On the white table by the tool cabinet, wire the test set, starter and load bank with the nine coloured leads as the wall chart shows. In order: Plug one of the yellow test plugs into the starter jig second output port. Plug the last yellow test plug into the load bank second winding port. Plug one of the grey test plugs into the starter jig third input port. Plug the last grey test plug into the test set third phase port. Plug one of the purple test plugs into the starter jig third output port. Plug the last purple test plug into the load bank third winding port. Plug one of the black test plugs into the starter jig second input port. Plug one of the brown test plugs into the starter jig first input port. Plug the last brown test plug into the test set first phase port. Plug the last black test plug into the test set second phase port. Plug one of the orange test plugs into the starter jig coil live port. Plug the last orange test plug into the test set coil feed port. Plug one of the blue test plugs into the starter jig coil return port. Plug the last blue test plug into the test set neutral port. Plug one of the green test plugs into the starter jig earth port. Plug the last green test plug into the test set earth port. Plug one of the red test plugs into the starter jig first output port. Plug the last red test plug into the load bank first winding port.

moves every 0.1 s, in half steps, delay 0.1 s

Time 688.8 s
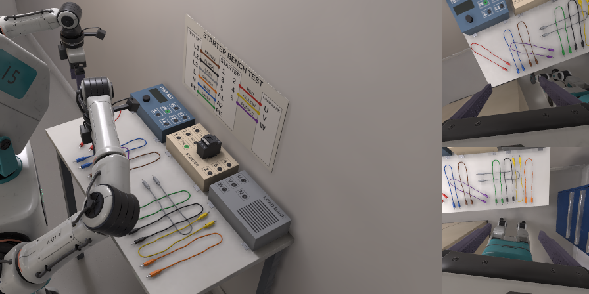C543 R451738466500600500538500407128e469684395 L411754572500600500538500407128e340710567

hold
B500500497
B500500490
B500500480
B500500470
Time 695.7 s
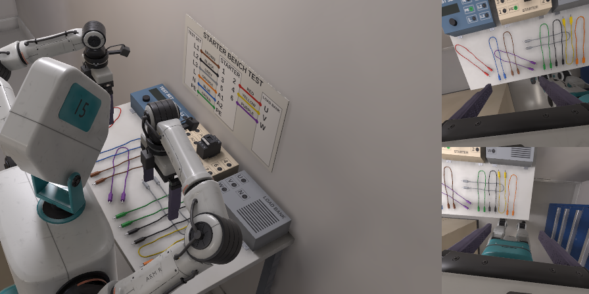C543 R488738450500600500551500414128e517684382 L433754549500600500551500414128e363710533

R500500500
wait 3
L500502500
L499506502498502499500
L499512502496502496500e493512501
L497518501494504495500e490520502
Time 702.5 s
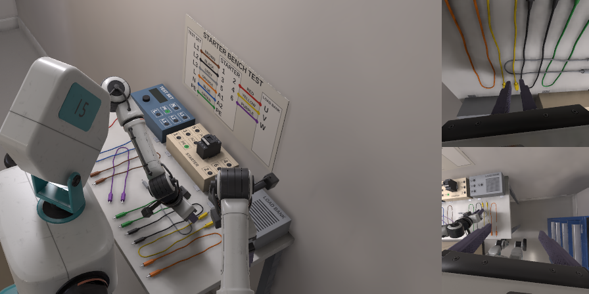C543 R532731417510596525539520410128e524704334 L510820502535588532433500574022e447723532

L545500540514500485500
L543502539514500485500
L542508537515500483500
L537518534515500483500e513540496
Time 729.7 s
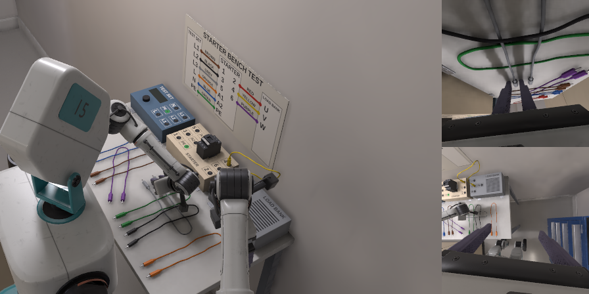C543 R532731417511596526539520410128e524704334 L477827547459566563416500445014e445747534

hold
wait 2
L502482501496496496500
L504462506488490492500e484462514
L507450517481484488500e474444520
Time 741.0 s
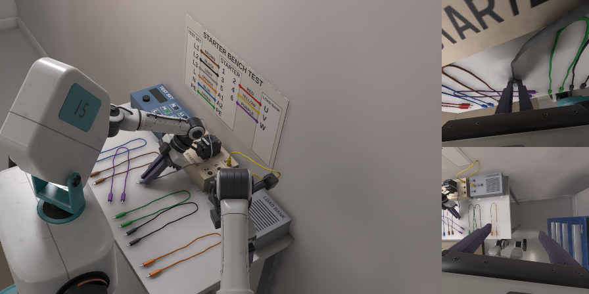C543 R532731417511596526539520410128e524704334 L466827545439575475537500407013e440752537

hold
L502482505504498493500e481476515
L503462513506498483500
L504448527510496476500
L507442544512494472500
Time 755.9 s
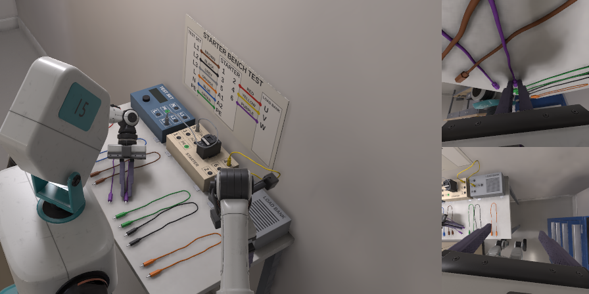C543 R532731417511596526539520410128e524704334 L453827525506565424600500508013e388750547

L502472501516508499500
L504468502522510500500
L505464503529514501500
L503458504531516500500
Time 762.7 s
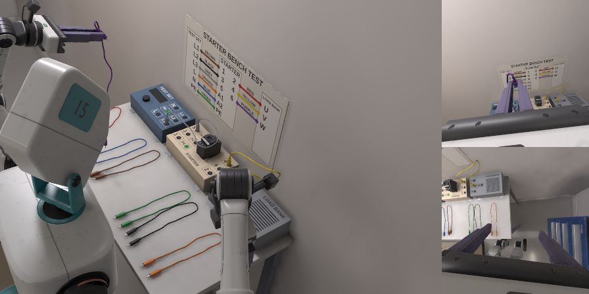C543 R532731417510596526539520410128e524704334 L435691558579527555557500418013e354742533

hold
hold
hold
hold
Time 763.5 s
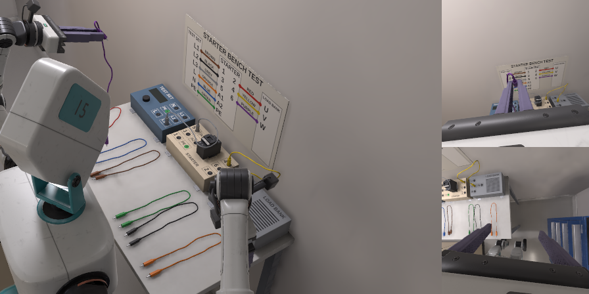C543 R532731417511596526539520410128e524704334 L435691558579527555557500418013e354742533

hold
hold
hold
hold
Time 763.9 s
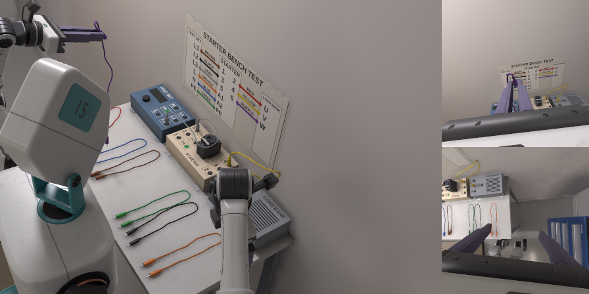C543 R532731417511596526539520410128e524704334 L435691558579527555557500418013e354742533

hold
hold
hold
hold
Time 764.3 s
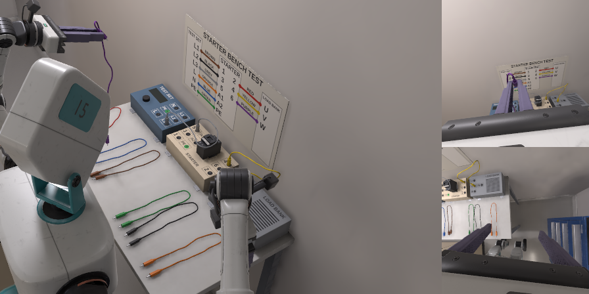C543 R532731417511596526539520410128e524704334 L435691558579527555557500418013e354742533

hold
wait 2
L501500498
L511504483500506500500
L522508464499514502500
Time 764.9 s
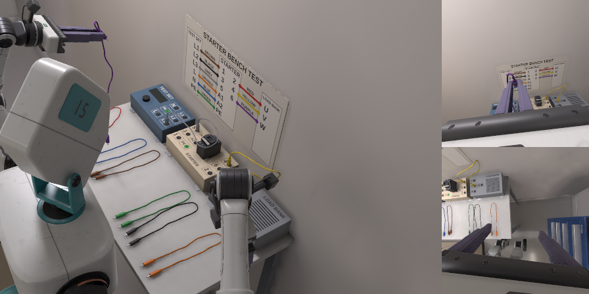C543 R532731417511596526539520410128e524704334 L435692558579527555557500418013e354742533

L533514447498522504500
L542520434497526505500
L549528429495528511500
L555536427493530519500
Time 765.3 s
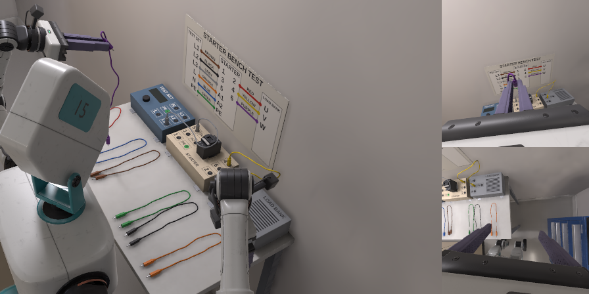C543 R532731417511596526539520410128e524704334 L442694548585530543545500411013e354742533

L555550436492528525500
L551566447491524527500
L546582467490516529500
L542594488491510531500
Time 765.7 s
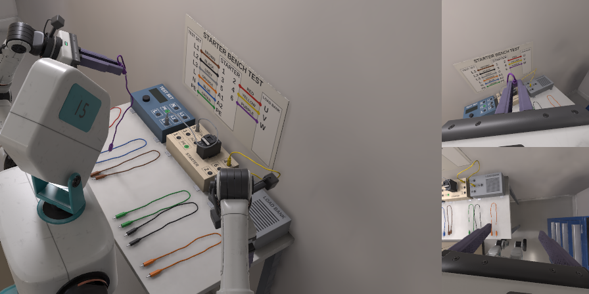C543 R532731416511596526539520410128e524704334 L454705534586546523526500403013e359737536

L547596504493506532500
L555590514495504529500
L567580518495502527500e546476521
L572570521495500524500e557468524
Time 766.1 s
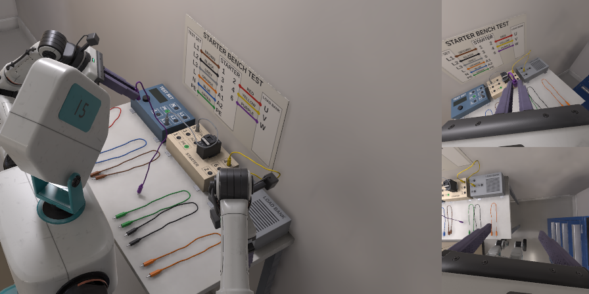C543 R532731417511596526539520410128e524704334 L464725534574566515520500402013e364734539

L577564521496498516500
L581562521500498509500
L585558523500498504500
L587554524
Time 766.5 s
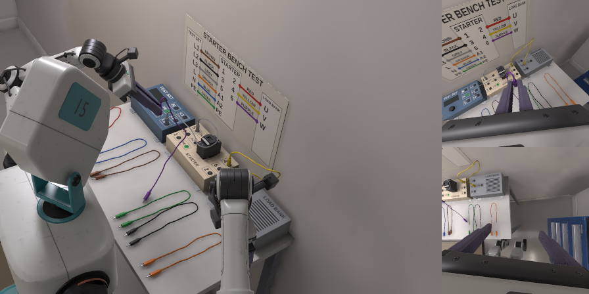C543 R532731417511596526539520410128e524704334 L481741538564576513521500402013e376729544

L587554524500494500500
L585554523501492498500
L585556523501486498500
L584558524501478498500e571500506
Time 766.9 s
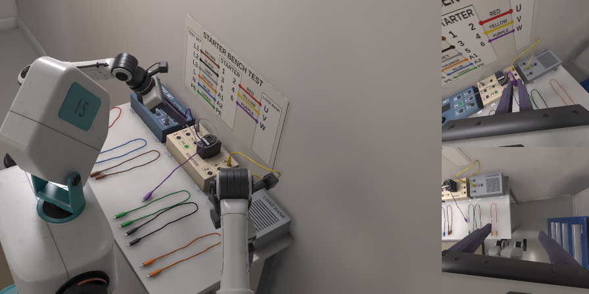C543 R532731417511596526539520410128e524704334 L500753543562577515524500403013e390728547

L583560522502474496500e575498502
L580562520502472496500
L573568519501470498500
L569572519501468498500
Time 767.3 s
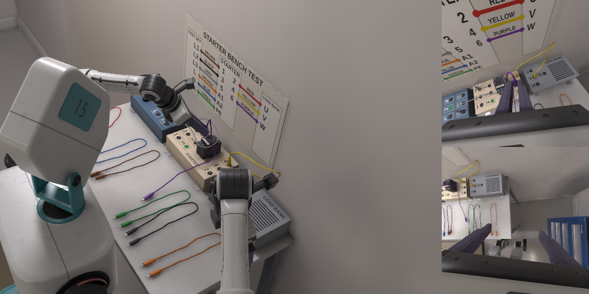C543 R532731416511596525539520410128e524704334 L517767547558577526540500408013e406729548

L559582516502468496500
L546588512503470495500
L524586505502474496500e544528489
L508580502500478496500
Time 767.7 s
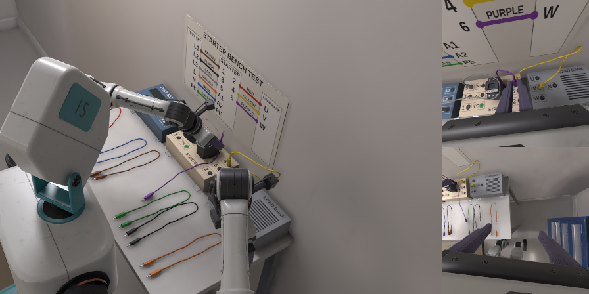C543 R532731416511596525539520410128e524704334 L530786550551576539560501420013e423735545

L502566501501486498500
L500554500500492500500
L500536500
L499524502
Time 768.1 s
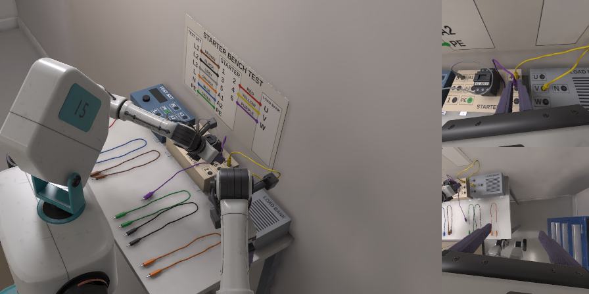C543 R532731417511596525539520410128e524704334 L531800551547576545569500427013e428740544

L499516502
L500514500
L500516500
L500518500
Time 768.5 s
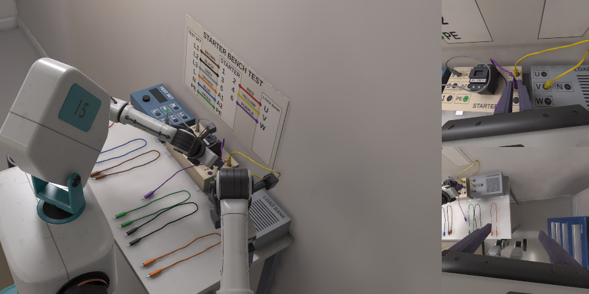C543 R532731417511596526539520410128e524704334 L531805551547576545569500428013e428743544

hold
hold
hold
hold
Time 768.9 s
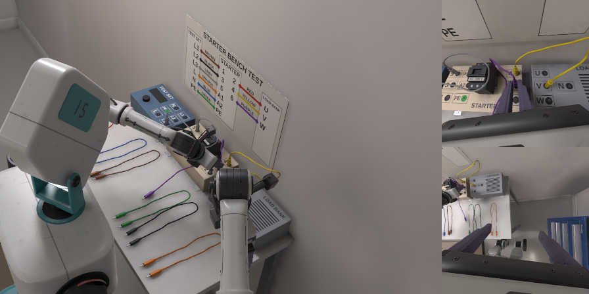C543 R532731416511596526539520410128e524704334 L531807551548575546569500428013e428744543

hold
L498516499496500503500
L496526498
L494538499497500505500e504506497
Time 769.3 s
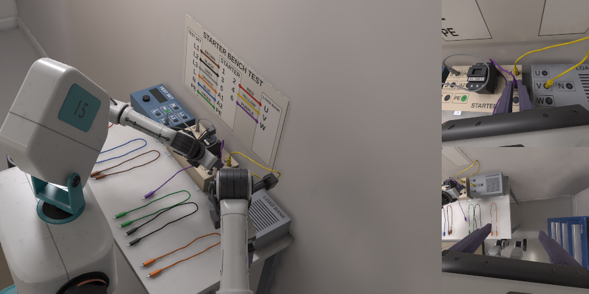C543 R532731416511596526539520410128e524704334 L531807551547575545569500428013e428744543

L494546499494500508500
L492544498
L492536498
L495526497496500507500
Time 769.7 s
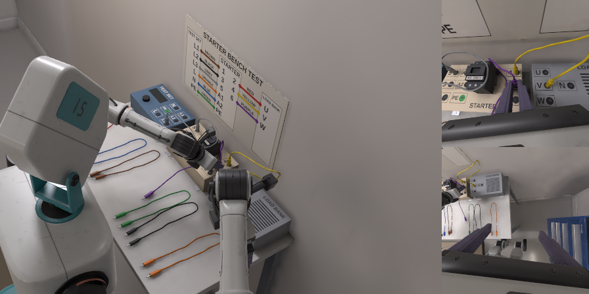C543 R531731416511596526539520410128e524703334 L531808551548575545569500428013e429744543

L496514498498500504500
L499506497499500502500
L501500498500500500500
L501498498
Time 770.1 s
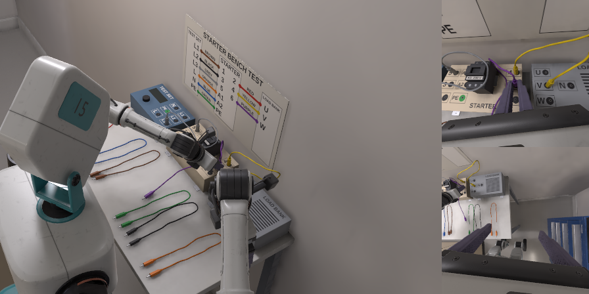C543 R532731416510596526539520410128e524704334 L531808551548575546569500428013e428744543

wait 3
L501498498500502500510
L501498498500502500506
hold
hold
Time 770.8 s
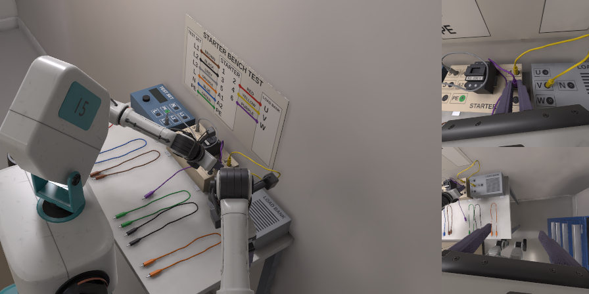C543 R532731417511596526539520410128e524703334 L531808551548575546569500427013e428744543

hold
hold
L497498501
L493480496496500504500
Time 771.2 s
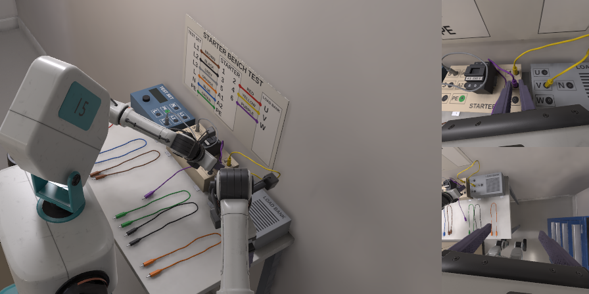C543 R532731417511596526539520410128e524703334 L531808551548575545569500427019e428744543

L488460492491498509500
L482444487486498515500
Re499500502 L475438483480498521500e508454497
L464440482476498526500
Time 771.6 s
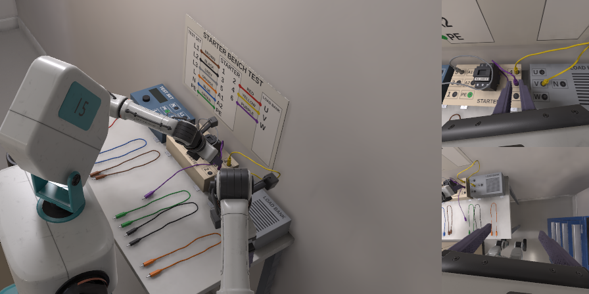C543 R532731417510596526539520410128e524703334 L527797548539584538569500428019e429737544

L454448481473498527500
L442470482473498527500
L431492485475498528503
L428514491475498528500
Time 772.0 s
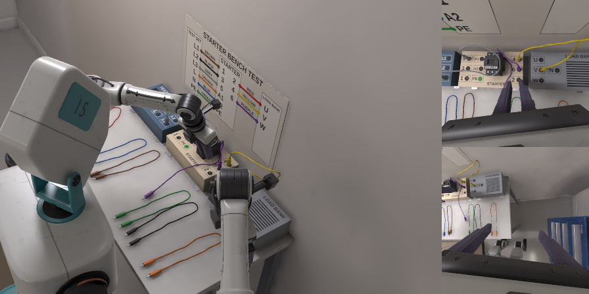C543 R532731416510596526539520410128e524704334 L517790544523595523570500429019e428732544

L432530493472498529500
L437542491472498529500
L442548491473498527500
L444552492474498525500e500516500
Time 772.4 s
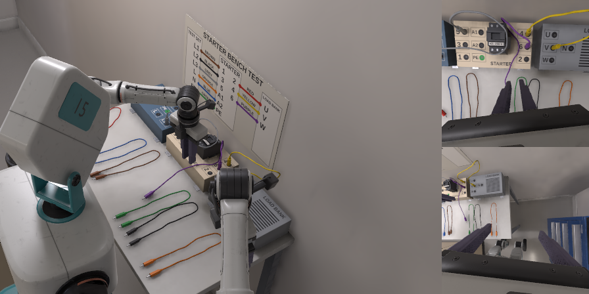C543 R532731417510596526539520410128e524704334 L501798542501600500571500430022e426735545

L446554491473498527500
L448554492473498527500
L451556491474498525500
L450556493476498526500
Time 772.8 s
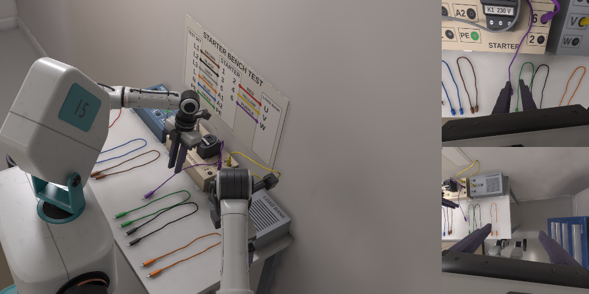C543 R532731416511596526539520410128e524704334 L489809540482596480573499431022e427741544

L451552491477498524500
L462542492479500519500
L475528496487500513500
L487514498494500508500
